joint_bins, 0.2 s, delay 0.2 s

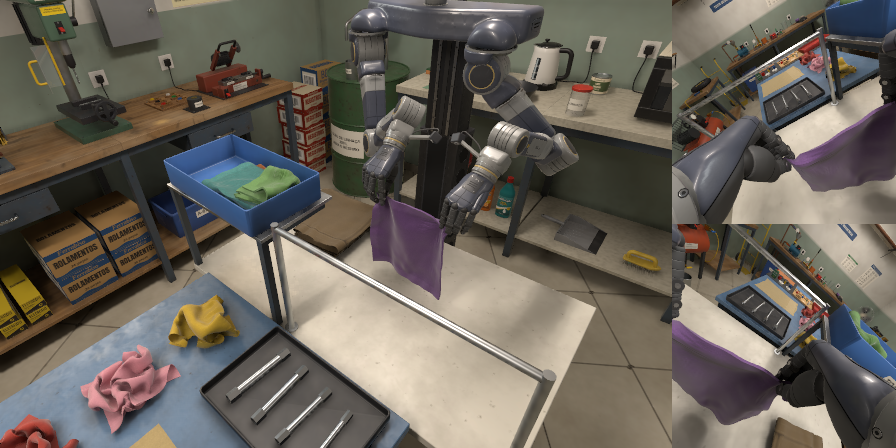R joints -54 35 -4 89 -32 -94 44, 430 149 273, 12 3 -99, 99 6 12, 0, tips 12 40 124, 22 52 126, 2 51 126, -12 47 121, -28 49 109. L joints 105 46 -84 118 56 -68 10, 418 339 273, 13 -19 -97, -99 -6 -12, 0, tips 10 -40 125, 22 -50 125, 1 -53 127, -12 -47 121, -27 -49 109. Torso joints 697. Base. Camera 1131 719 845, -55 -60 -58, -71 70 -5

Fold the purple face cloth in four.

126 119 127 140 127 125 129 0 128 128 128 128 128 128 128 128 128 128 128 128 128 128 128 129 80 155 138 107 95 94 0 128 128 128 128 128 128 128 128 128 128 128 128 128 128 128 128 128 128 128
